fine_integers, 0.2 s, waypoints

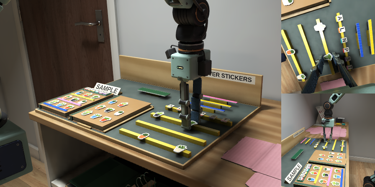R 547 -89 41, -1 0 -100, 99 10 0, 34. Camera -84 -603 400, 63 71 -33, 73 -68 -6
54719,-8893,4083,-21020,-23266,16,3368

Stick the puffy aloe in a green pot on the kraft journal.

54749,-8700,5202,-21118,-23254,31,3092
